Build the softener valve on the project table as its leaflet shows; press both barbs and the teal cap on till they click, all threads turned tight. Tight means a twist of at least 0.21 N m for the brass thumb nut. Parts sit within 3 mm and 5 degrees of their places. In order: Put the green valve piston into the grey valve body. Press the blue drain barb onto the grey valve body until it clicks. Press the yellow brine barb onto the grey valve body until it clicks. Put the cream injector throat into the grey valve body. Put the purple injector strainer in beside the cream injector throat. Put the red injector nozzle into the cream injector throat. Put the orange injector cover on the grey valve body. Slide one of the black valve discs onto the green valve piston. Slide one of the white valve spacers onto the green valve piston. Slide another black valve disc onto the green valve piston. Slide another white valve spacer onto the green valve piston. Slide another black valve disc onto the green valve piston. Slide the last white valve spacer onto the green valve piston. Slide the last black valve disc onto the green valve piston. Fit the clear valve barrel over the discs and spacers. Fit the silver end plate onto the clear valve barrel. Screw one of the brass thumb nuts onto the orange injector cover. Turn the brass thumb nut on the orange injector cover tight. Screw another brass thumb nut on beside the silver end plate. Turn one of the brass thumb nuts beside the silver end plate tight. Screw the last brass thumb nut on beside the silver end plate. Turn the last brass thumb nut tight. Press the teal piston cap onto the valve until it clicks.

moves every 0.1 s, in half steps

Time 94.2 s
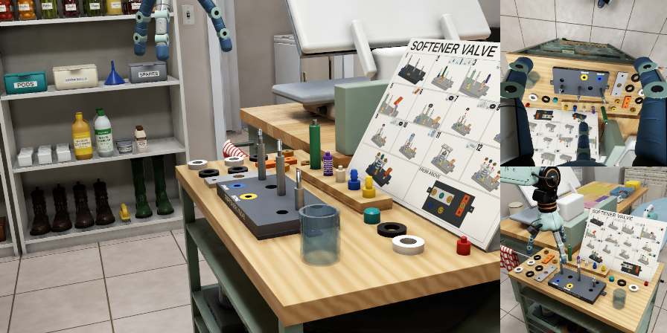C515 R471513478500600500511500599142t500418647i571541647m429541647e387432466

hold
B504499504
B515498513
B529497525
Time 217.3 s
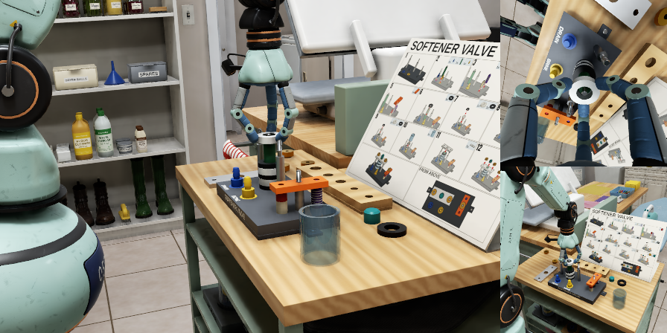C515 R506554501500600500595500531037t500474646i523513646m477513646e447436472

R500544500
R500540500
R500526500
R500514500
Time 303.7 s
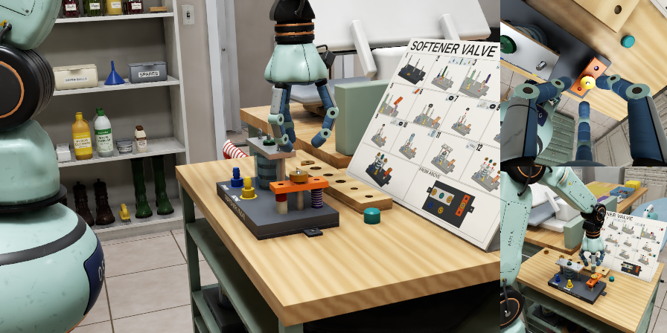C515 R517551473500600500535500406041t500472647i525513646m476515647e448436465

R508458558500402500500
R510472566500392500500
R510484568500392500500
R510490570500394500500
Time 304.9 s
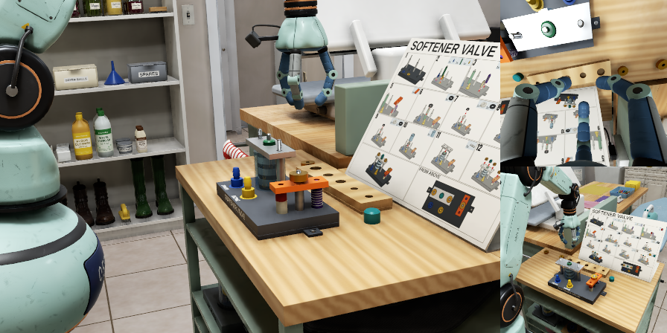C515 R523542520500600500528500596041t500472647i525514646m475515647e455442480

R510498572500392500500
R510498572500390500500
R510498570500392500500
R510496570502392500500
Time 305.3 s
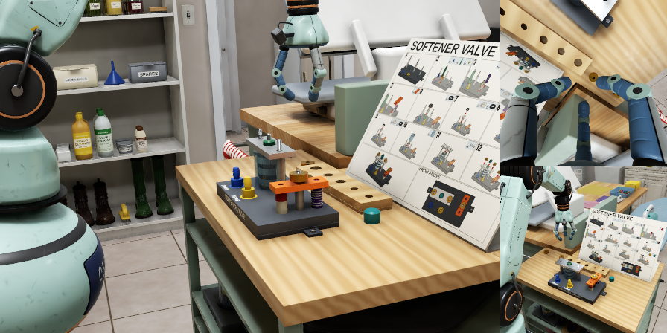C515 R525541536500600500449500586041t500472647i525514646m475515647e460447487

R510498570502398500500
R510502562500418500500
R507518548500440500500
R503542530502458500500
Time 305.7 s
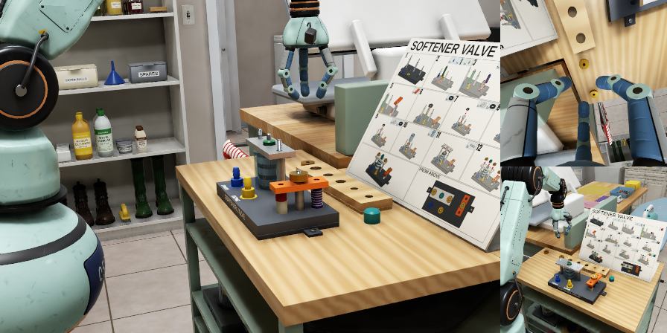C515 R527544548500600500411500545041t500472647i525514646m475515647e464453495

R502568514502478498500
R502592504500492498500
R500602502500498500500
R500594500
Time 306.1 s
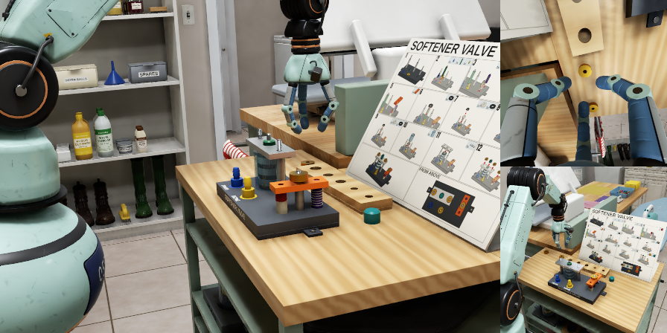C515 R527563549500600500408500539041t500472647i525514646m475515647e468459499

R500580498
R500556498
R500534500
hold
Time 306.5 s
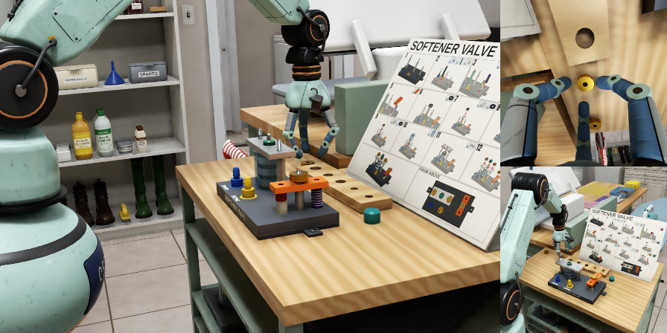C515 R527574549500600500408500539041t500472647i525514646m475515647e472464502

R500502500
hold
hold
R496514500500498500500
R494528502
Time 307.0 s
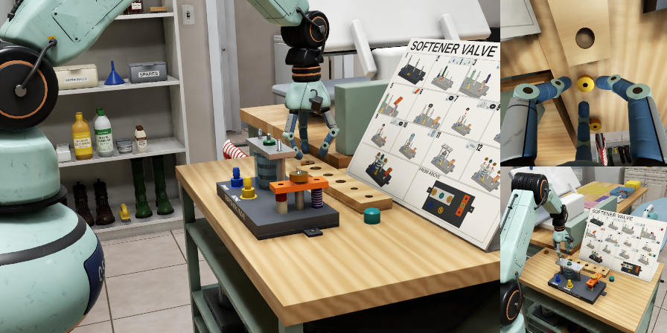C515 R527575549500600500408500538041t500472647i525514646m475515647e472465502

R496530502500498500500
R500524500
R500512500
R500504500
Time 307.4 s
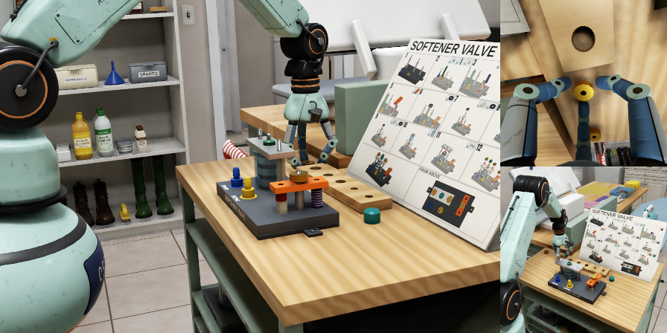C515 R527580549500600500407500538041t500472647i525514646m475515647e473467503

hold
hold
Rt500506500i495498500m505497500
Rt500512500i490495500m511494500
Rm510494500
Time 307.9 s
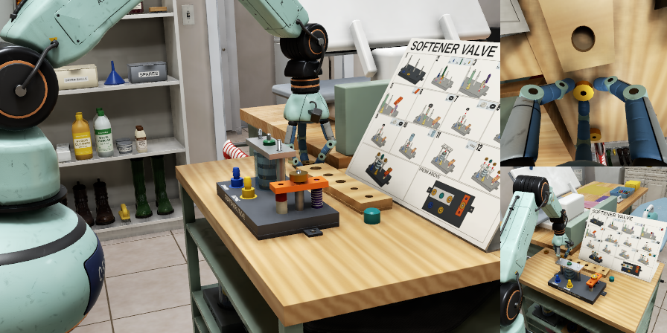C515 R527580549500600500407500538032t500477647i521512646m479512647e473467503

Rt500503499i497498499m504497498
Rt500505497i493496496m508495495
Rt500510494i487492492m514491491
R500498500t500512494i485492492m515491492
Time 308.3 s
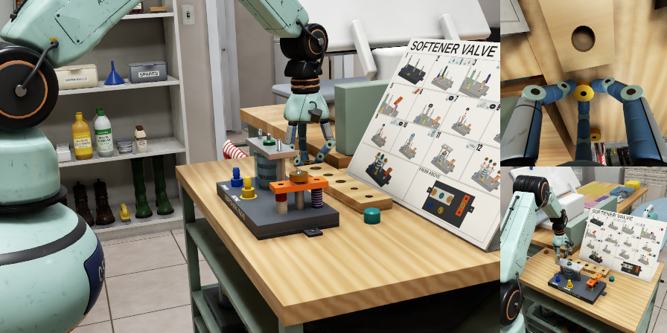C515 R527580549500600500407500538023t500481646i518510645m483510646e473467503

R500486500i486492493
R500468500
R500442500
R500420500
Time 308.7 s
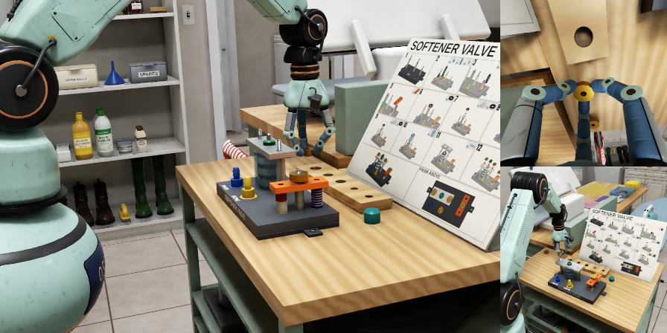C515 R527571549500600500407500538023t500481646i517510645m483510646e471464502

R500406500
R500398500
R500406498
R498422496
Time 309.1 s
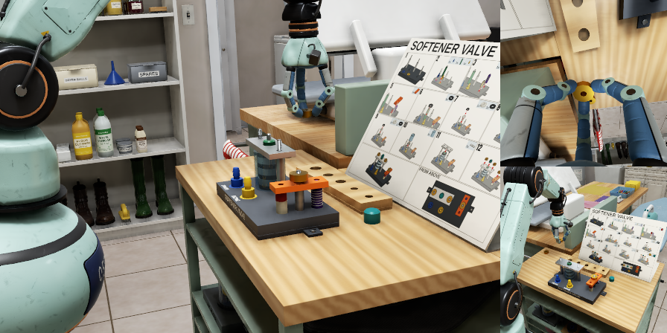C515 R527550549500600500407500537023t500481646i517510645m483510646e466456498

R496450486500498500500
R493474470500496500500
R486490446498494500500
R478500425498494502500
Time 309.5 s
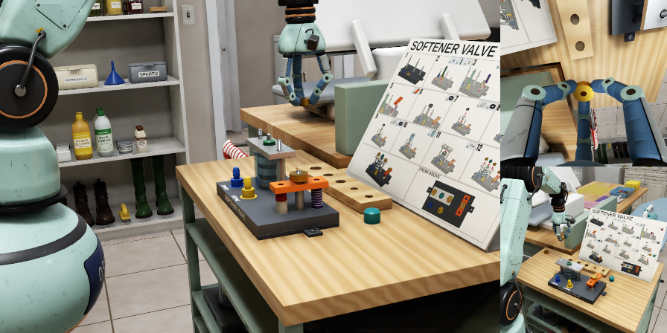C515 R524545540501600500406501534023t500481646i517510645m483510646e462450492

R473502407500492502500
R473504399500490500500
R471504397500490500500
R471502397498492500500
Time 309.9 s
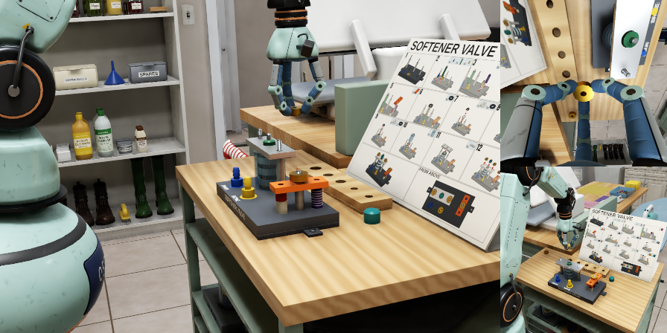C515 R519546521500600501404500529023t500481646i517510645m483510646e455442481

R471502393498492500500i487491494m513490493
R473504397498490500500
R475504405498492502500
R476504421498494502500
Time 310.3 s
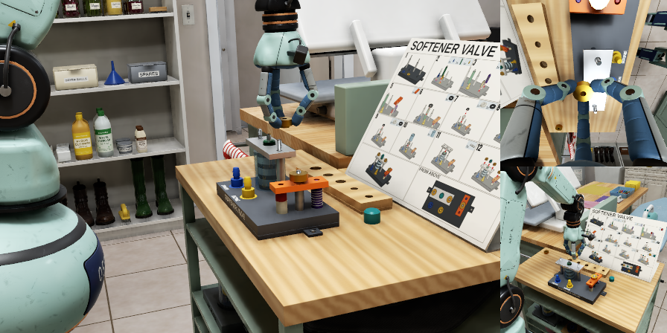C515 R513547499500600500403500523023t500481646i517510646m483510646e447436471

R484506440
R489508460
R495506480500500500500
R498506492
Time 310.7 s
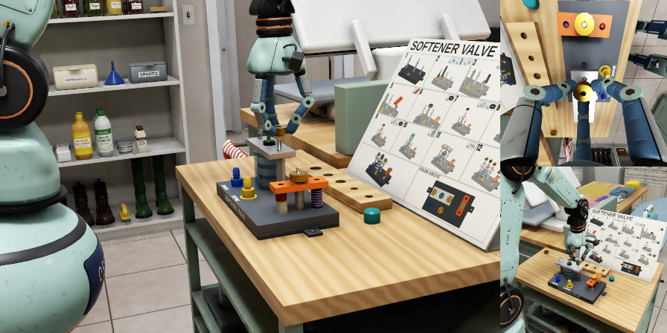C515 R510549489500600501402500521023t500481646i517510646m483510646e444434468

hold
hold
hold
R500500500498500500500
R500502500496500498500
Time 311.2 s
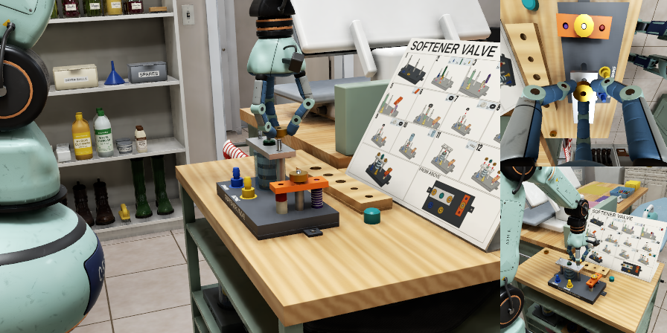C515 R510549489500600500402500521023t500481646i517510646m483510646e444434468

R498506502496500496500
R498508502
R500510500
R500510500
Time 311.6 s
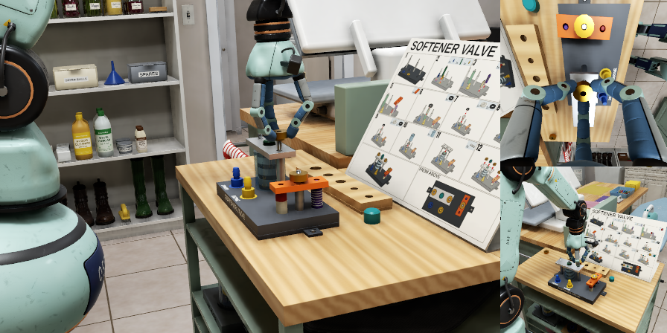C515 R510551489502600498402502521023t500481646i517510646m483510646e444435468

R500510500
R500510500
R500510500
R500510500
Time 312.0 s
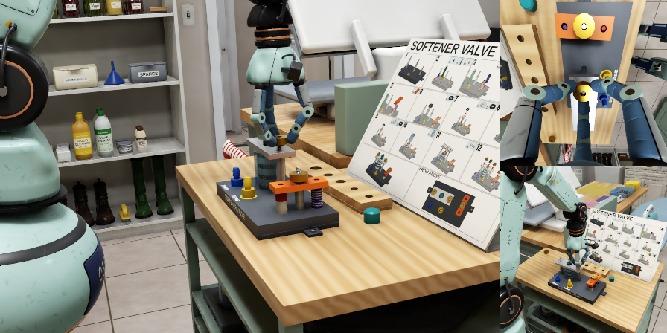C515 R510553489502600498402502521023t500481646i517510646m483510646e446435469

R500510500
R500510500t500512495i488491493
R500500500
hold
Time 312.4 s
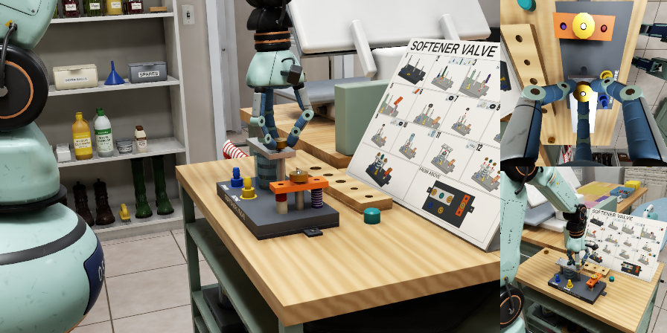C515 R510554489502600498402502521023t500480646i517509645m483509646e446435469

hold
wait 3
R500500500500502500500
R500500500500516500500m513492494
R502500500500536500500
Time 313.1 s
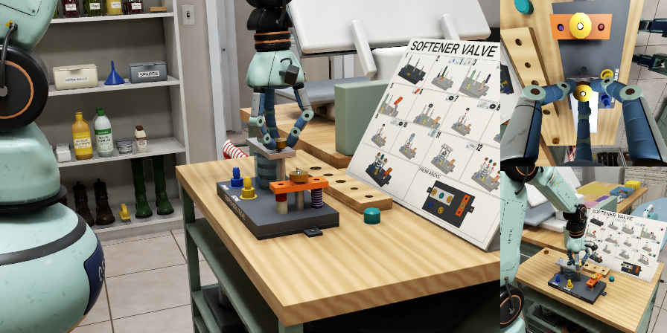C515 R510554489502600498404502529023t500480646i518509645m483510646e446435469

R502500500500570498500
R500500500502602498500
R500500500502612498500i487491492m511490493
R500500500502618498500
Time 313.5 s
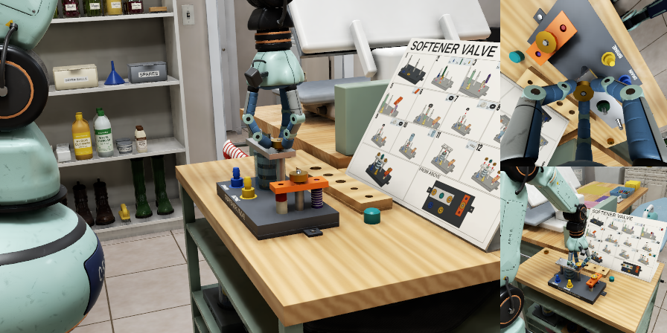C515 R510554489502600498449503586023t500481646i518509645m484510646e446436469

R500500500502616496500
R500500498502616496500
R500500498502616498500
R500500500502616498500
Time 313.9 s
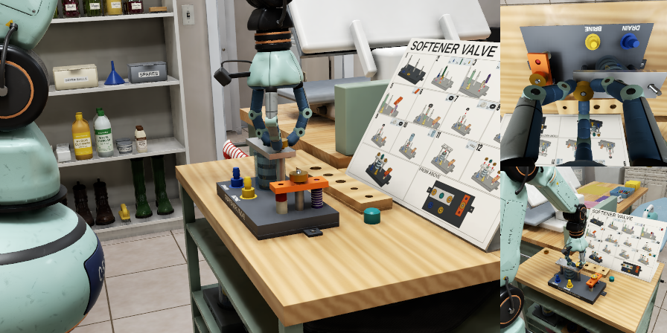C515 R510554489502600498534502594023t500481646i518509645m483510646e446436469

R500500500502618498500t500512494i486492493m511489493
R500500500502618496500
R500500498502614496500
R500500498502614496500
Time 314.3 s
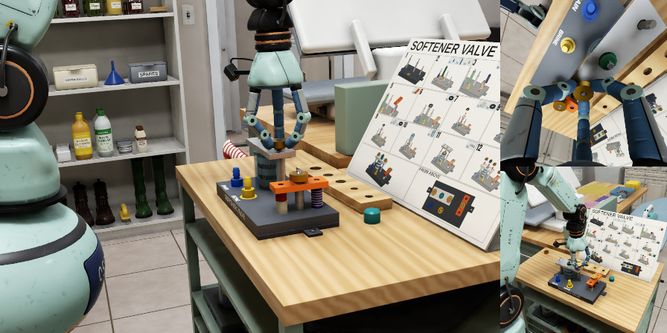C515 R510554489502600498594499533023t500481646i518509645m483510646e446436469

R500500500502616498500
R500500500502616498500
R500500500502616496500
R498500500502616496500
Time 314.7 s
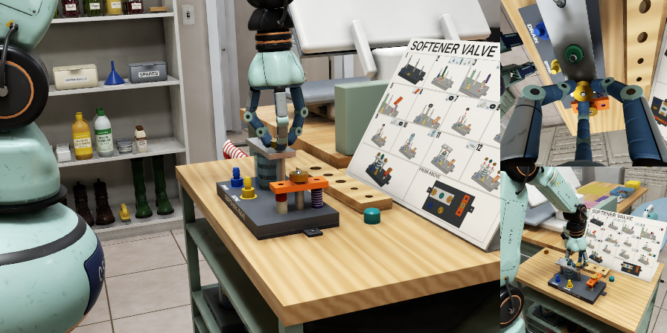C515 R510554489502600498586497450023t500481646i518509645m483510646e447436469

R498500500502616496500
R500500500502618496500
R500500500502618496500
R500500500502618496500
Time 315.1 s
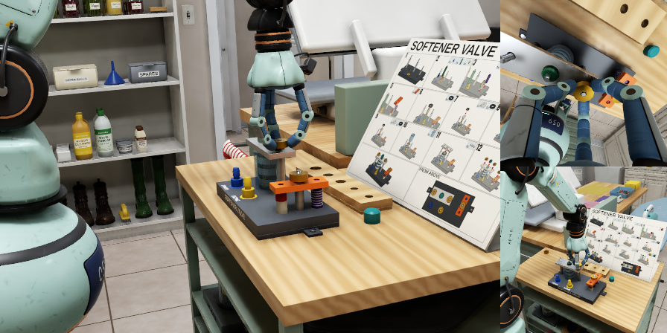C515 R510554489502600498516498401023t500481646i518510645m483510646e447436469

R500500500502618498500
R500500500502616498500
R500500500502616496500
R500500500500606496500
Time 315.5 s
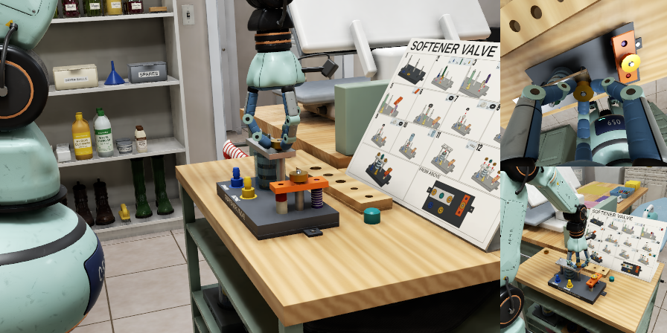C515 R510554489502600498435500424023t500481646i518509645m483510646e446436469

R500500500500568498500
hold
R500500500500504500500
hold
Rt500509496i490494495m508492496
